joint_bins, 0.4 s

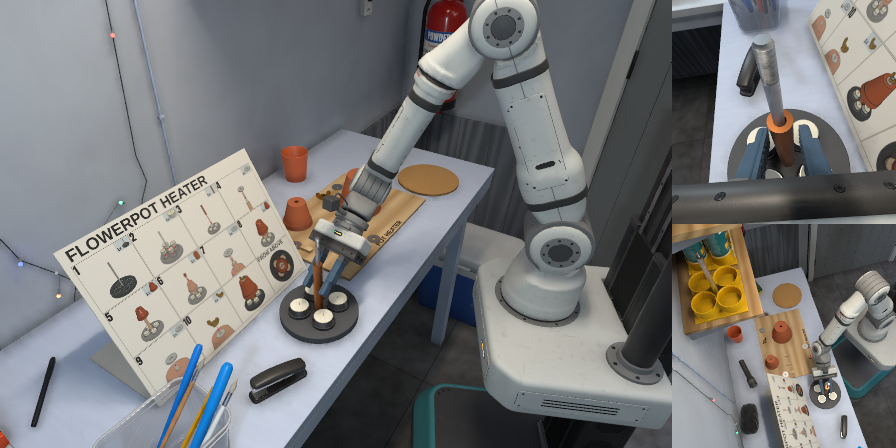R joints 8 19 135 89 45 34, 501 99 882, 38 67 -64, 87 -49 0, 30. Torso joints 410. Camera 366 763 1500, 12 -81 -57, -99 -15 0

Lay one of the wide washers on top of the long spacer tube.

155 118 135 106 136 132 99 128
